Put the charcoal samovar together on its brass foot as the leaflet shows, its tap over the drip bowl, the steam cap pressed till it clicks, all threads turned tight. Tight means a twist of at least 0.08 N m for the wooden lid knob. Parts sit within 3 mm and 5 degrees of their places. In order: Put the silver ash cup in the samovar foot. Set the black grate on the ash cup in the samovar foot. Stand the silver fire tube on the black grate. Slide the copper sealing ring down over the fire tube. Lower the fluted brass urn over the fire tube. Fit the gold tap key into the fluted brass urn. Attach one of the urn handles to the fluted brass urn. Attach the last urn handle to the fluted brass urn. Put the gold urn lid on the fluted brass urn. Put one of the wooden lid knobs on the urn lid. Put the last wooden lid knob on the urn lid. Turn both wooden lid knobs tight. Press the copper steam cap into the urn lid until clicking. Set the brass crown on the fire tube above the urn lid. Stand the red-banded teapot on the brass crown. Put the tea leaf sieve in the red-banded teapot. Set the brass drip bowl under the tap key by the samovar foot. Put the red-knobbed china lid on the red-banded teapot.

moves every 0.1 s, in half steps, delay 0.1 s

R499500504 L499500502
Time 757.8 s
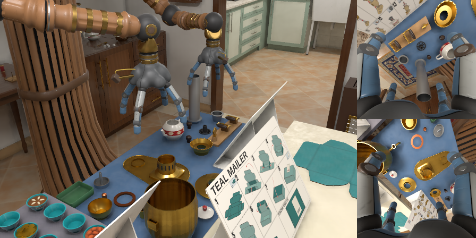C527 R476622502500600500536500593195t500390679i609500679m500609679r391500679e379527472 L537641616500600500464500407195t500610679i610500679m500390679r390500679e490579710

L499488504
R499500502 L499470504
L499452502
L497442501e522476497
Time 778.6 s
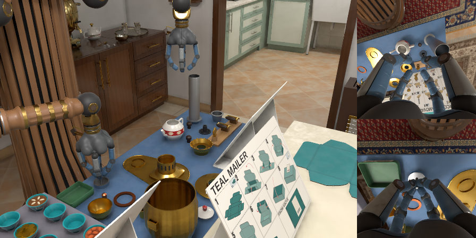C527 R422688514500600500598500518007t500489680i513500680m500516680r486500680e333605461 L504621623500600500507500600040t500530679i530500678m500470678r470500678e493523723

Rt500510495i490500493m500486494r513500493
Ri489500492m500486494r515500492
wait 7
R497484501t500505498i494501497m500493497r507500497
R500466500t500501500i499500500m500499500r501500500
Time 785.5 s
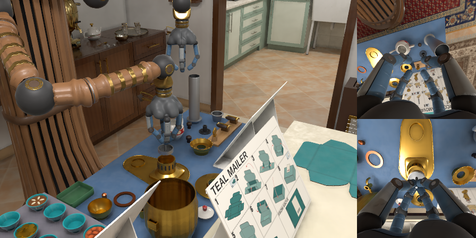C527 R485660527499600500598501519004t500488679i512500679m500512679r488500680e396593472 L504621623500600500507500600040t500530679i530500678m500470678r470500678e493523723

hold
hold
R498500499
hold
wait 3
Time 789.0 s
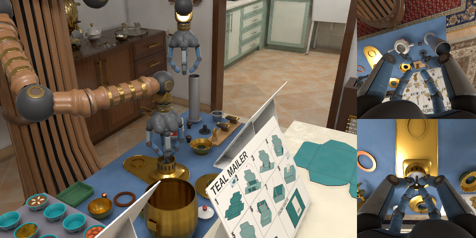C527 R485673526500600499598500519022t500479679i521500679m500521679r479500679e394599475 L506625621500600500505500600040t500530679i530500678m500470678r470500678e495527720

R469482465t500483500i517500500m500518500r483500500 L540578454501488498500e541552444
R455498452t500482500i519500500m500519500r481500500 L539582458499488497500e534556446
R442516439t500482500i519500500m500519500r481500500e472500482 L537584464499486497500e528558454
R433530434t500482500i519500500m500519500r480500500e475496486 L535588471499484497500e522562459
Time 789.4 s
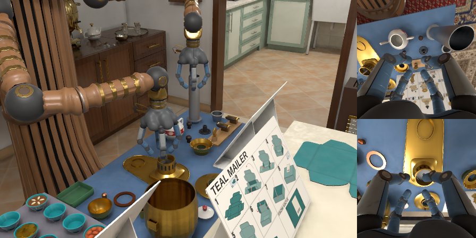C527 R479669519500600499598500519058t500461679i538500678m500538679r462500679e387597469 L516642611499600501497499600040t500530679i530500678m500470678r470500678e504538709

R431540435t500485500i516500500m500516500r484500500e416514473 L531592483499484497500e515564467
R428546437e408526478 L527596494499484497500e507566477
R429548439503502499500r495500500e417520483 L525596508499486497500e500562487
R433550442e427512487 L524594518499486497500e496558494
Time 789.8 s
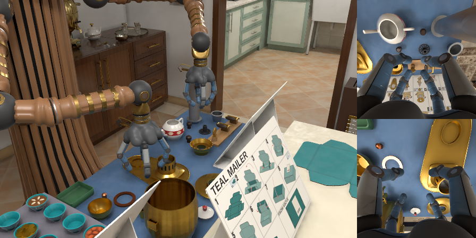C527 R465677505500600499598500519097t500441679i557500678m500558679r442500679e369600463 L523662607499600500485499599040t500530679i530500678m500470678r470500678e507552702

R439550449 L519588525499488497500e491554501
R445544455 L515578530499490497500e490544505
R457532465 L510556526501492498500e492530504
R471522478 L507536517500494500500
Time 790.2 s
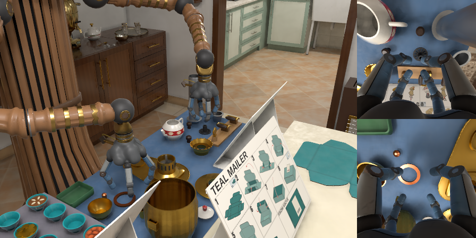C527 R452687494501600500598499518100t500440679i559500678m500559679r441500679e353602461 L528681612500600500476500597040t500530679i530500678m500470678r470500678e505564703

R485512489 L503516509
L499506504
hold
hold
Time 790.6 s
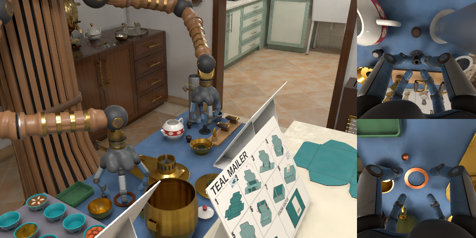C527 R448690490500600500598500518100t500440679i559500678m500560679r441500679e349603460 L529686615499600500473500596040t500530679i530500678m500470678r470500678e504567703

hold
hold
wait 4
L497518501
L497536501
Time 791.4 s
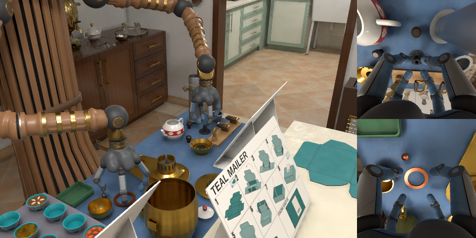C527 R448690490500600500598500518100t500440679i559500678m500560679r441500679e349603460 L529686615500600500473500596040t500530679i530500678m500470678r470500678e504567703

L497538501
L497528501499500497500
L498514499
L497504501
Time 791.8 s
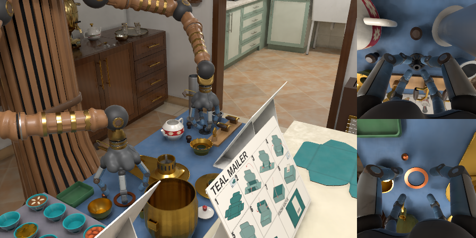C527 R448690490500600500598500518100t500440679i559500678m500560679r441500679e349603460 L529693615500600500473500596040t500530679i530500678m500470678r470500678e503572702

hold
Lt500497500i498500501m500502501r502500501
Lt500495500i496500501m500504501r504500501
Lt500495500i495500500m500505500r505500500
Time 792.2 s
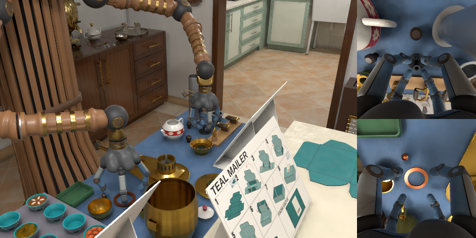C527 R448690490500600500598500518100t500440679i559500678m500560679r441500679e349603460 L529693615500600500473500596038t500528679i529500679m500471679r471500679e503572703

Lt500495500i494500500m500506500r506500500
Lt500495500i494500500m500506500r506500500
Lt500495500i494500500m500506500r506500500
Lt500495500i494500500m500506500r506500500
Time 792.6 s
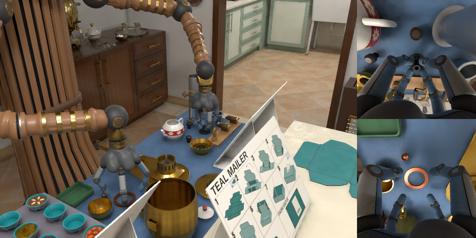C527 R448690490500600500598500518100t500440679i559500678m500560679r441500679e349603460 L529693615500600500473500596025t500522679i523500680m500477680r477500680e503572703

Lt500495499i494500499m500506499r506500499
Lt500495499i494500499m500506499r504500499
Lt500500499i494500499m500502499r501500499
Lt500496498i494500497m500507497r507500497
Lt500493496i489500494m500512494r513500494
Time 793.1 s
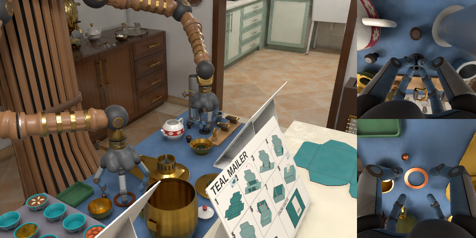C527 R448690490500600500598500518100t500440679i559500678m500560679r441500679e349603460 L529693615500600500473500596018t500518679i518500680m500481680r480500680e503572703

Lt500492496m500512493r514500493
Li490500494
hold
Li490499494m499511494
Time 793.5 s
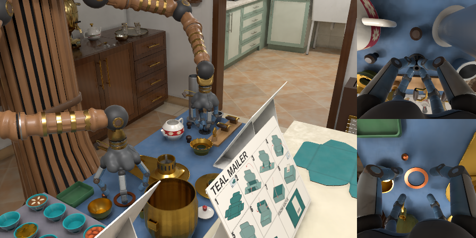C527 R448690490500600500598500518100t500440679i559500678m500560679r441500679e349603460 L529693615500600500473500596016t500518679i517501679m500482679r481500679e503572703

Lr512500494
L498496499
L499478497
L496456492e509468499
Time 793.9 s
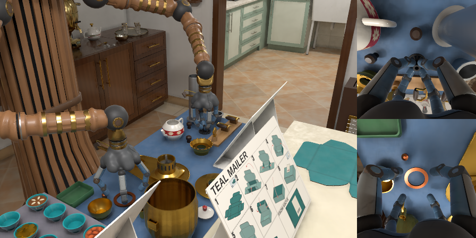C527 R448690490500600500598500518100t500440679i559500678m500560679r441500679e349603460 L529693615500600500473500596016t500518679i517501679m501482679r481500679e503572703

L487444477e514464490
L474442456500502500500t500492496m498511494r513501493e519470475
L464444436502504501500i488498493m498513493r514501492e524476457
L461448420t500490495i486498492m498514492r516501491e528484440
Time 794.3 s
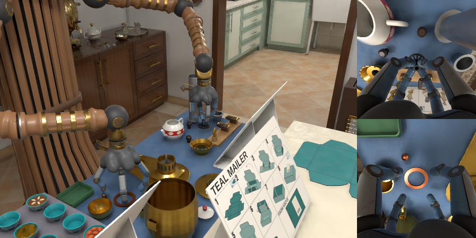C527 R448690490500600500598500518100t500440679i559500678m500560679r441500679e349603460 L527684611501600500474501596016t500518679i517501679m501482679r481500679e506566701

L456456414500502500500m498515492e527486435
L455460412i486499492e526492426
L454464409500504500500e523498421
L452468409e522500414
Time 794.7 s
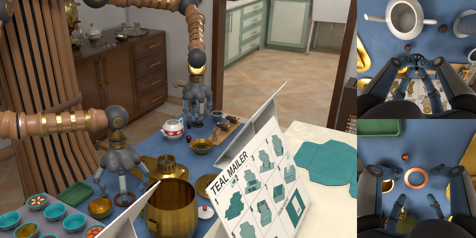C527 R448690490500600500598500518100t500440679i559500678m500560679r441500679e349603460 L518672592501600500475500597015t500517678i517500678m500482679r482500679e511563688

L452472409e519498416
L454476409499502502500e515500415
L453480407e511504409
L453482407500504500500e506506403
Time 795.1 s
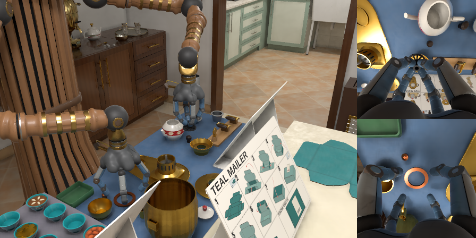C527 R448690490500600500598500518100t500440679i559500678m500560679r441500679e349603460 L508665571500600500477500597015t500517678i517500678m500482679r482500679e515563670

L453486407e502506404
L451488406498502499500e498502403
L451492406498502499500m497515492r517502491e492504401
L452496409498502499500e487508403
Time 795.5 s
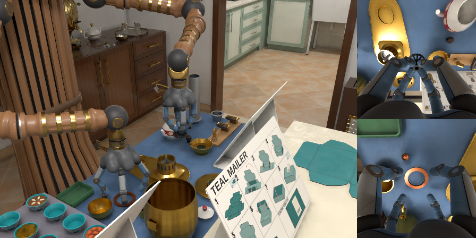C527 R448690490500600500598500518100t500440679i559500678m500560679r441500679e349603460 L498662551500600501479499598015t500517678i517500678m500482679r482500679e516564649

L455502414498502499500e482512406
L458506423498504499500e480512413
L469506441e482510438
L478504463e488506460
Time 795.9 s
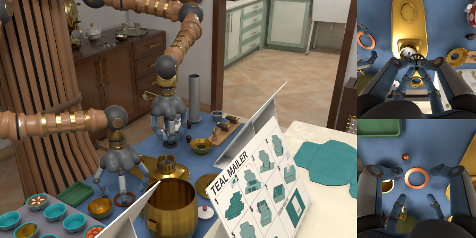C527 R448690490500600500598500518100t500440679i559500678m500560679r441500679e349603460 L488662531500600501481499598015t500517678i517500678m500483679r482500679e512566629

L490504486
L498502499
hold
L499500502i487498493
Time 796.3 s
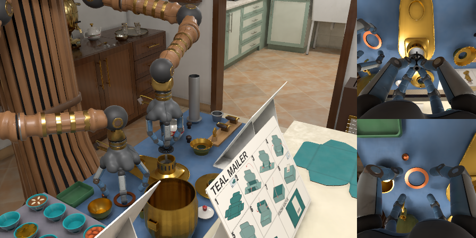C527 R448690490500600500598500518100t500440679i559500678m500560679r441500679e349603460 L485663526500600500482500598015t500517678i516500678m500483679r482500679e511567624

hold
hold
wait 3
L501500504
hold
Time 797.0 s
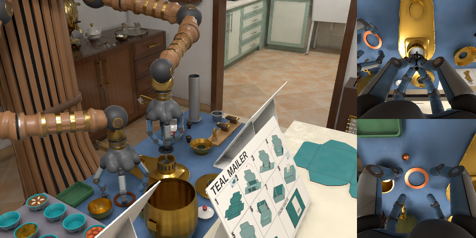C527 R448690490500600500598500518100t500440679i559500678m500560679r441500679e349603460 L485663526500600500482500598015t500517678i517500678m500482679r482500679e511567624

L501500504
hold
hold
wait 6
L497516503502500501500
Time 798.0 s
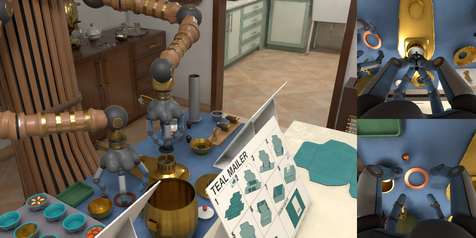C527 R448690490500600500598500518100t500440679i559500678m500560679r441500679e349603460 L485663526500600500482500598015t500517678i517500678m500482679r482500679e511567624

L497532503
L497536503
L499528502
L499526504
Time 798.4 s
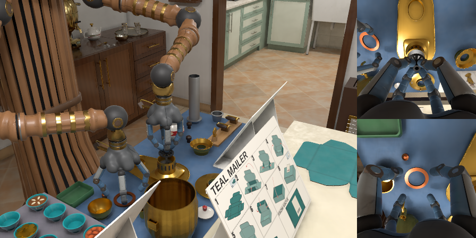C527 R448690490500600500598500518100t500440679i559500678m500560679r441500679e349603460 L485668526500600501482499598015t500517678i517500678m500482679r482500679e510570623

L497528503e495510490
L499530502t499490495r518501490
L499530502
L499528502
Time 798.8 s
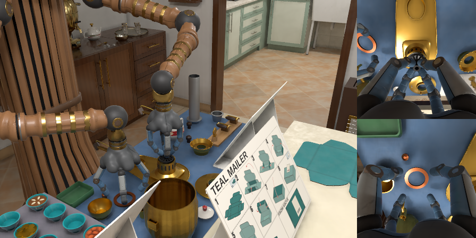C527 R448690490500600500598500518100t500440679i559500678m500560679r441500679e349603460 L485674526500600501482499598015t500517678i517500678m500482679r482500679e509573622

L499524502
L499514504
hold
hold
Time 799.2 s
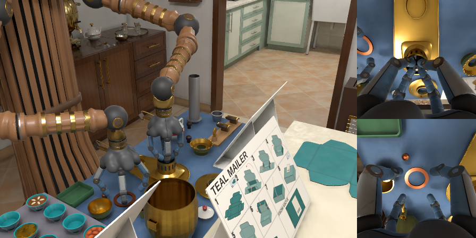C527 R448690490500600500598500518100t500440679i559500678m500560679r441500679e349603460 L485679526500600501482499598015t500517679i517500678m500482679r482500679e508576622

Lt499493496i491499496m498511495r514501493
Lt500497499i497500499m499504499r505500498
Lt500501500i501500500m500499500r499500500
Lt500501500r499500500
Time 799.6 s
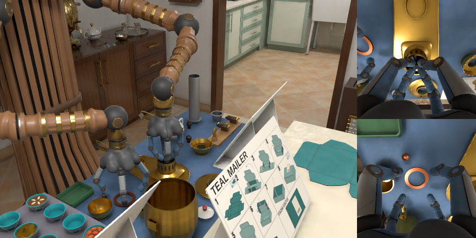C527 R448690490500600500598500518100t500440679i559500678m500560679r441500679e349603460 L485679526500600501482499598016t500517679i517500679m500482679r481500680e508576622

Lt500502499i502500499m500498499r498500499
Lt500502499i502500499m500498499r498500499
Lt500503499i503500499m500497499r497500499
Lt500502500i503500500
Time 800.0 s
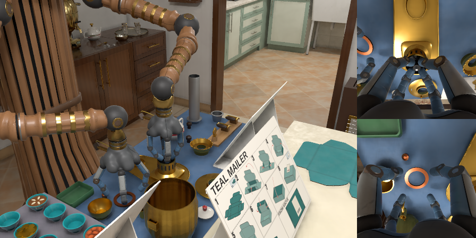C527 R448690490500600500598500518100t500440679i559500678m500560679r441500679e349603460 L485679526500600501482499598021t500520678i519500678m500480679r479500679e508576622

L501498503m500498500
L501478504t500501501
L501456509t500504500i504500500m500496500r497500500e510470503
L507444523t500509500i510500500m500491500r492500500
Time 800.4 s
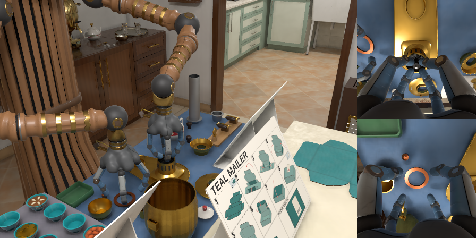C527 R448690490500600500598500518100t500440679i559500678m500560679r441500679e349603460 L485676527500600501482499598025t500522679i522500678m500477678r477500679e508575623

L514440542t500514500i515500500m500486500r487500500
L520440561t500517501i518500501m500483501r483500501
L522438574t500517501i518500501m500482501r482500501e525454571
L521440583t500511500r487500500
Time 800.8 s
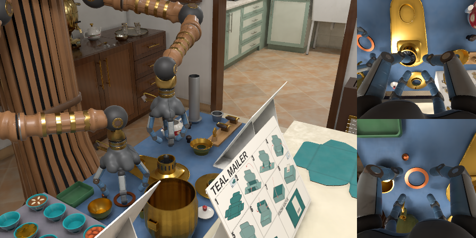C527 R448690490500600500598500518100t500440679i559500678m500560679r441500679e349603460 L489663537501600500482500598056t500539679i538500679m500463679r463500679e513567632

L520444587
L520448588
L521450591t500501500e508458587
L521452591e503458587
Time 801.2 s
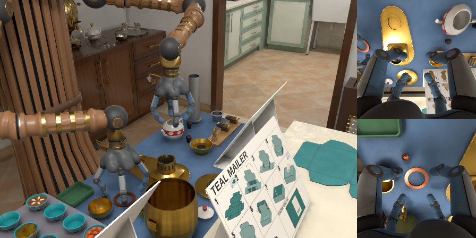C527 R448690490500600500598500518100t500440679i559500678m500560679r441500679e349603460 L493650555501600500482500598074t500547679i547500679m500453679r453500679e517559652

L520456593e498458590
L520458593
R499500502 L522460593
L522462595
